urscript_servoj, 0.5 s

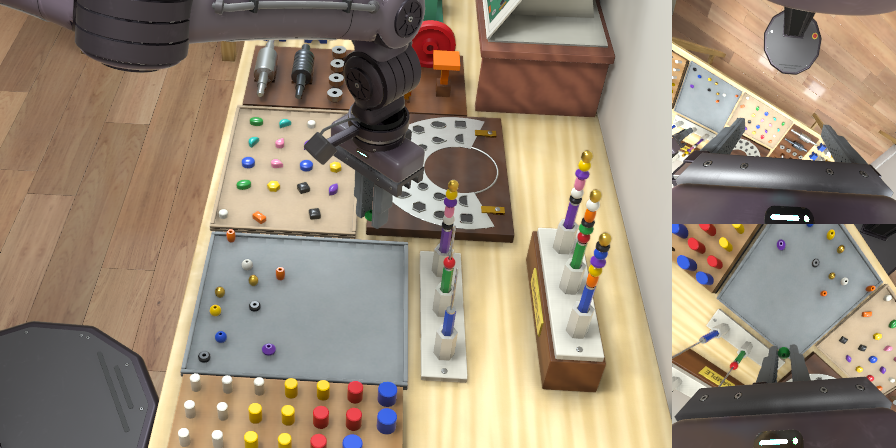R joints 100 62 -119 81 -71 8 90, 497 -436 141, 0 0 -100, -34 94 0, 16. L joints 155 7 -109 116 -46 53 -150, 305 -53 413, 0 0 -100, 0 100 0, 110. Torso joints 855. Base. Camera 85 -1170 922, 32 65 -69, 90 -43 2
servoj([1.7481, 1.0812, -2.0845, 1.4134, -1.2317, 0.1369, 1.5628]) # right
rq_move(217) # right
servoj([2.7114, 0.1202, -1.8968, 2.0177, -0.8037, 0.9272, -2.6232]) # left
rq_move(0) # left
set_torso([0.855])
set_base([0.000, 0.000, 0.0000])

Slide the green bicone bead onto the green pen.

servoj([1.7606, 0.8479, -2.1410, 0.8696, -1.3194, 0.3640, 1.2612]) # right
rq_move(227) # right
servoj([2.7097, 0.1209, -1.8971, 2.0203, -0.8027, 0.9244, -2.6222]) # left
set_base([0.000, 0.000, -0.0002])
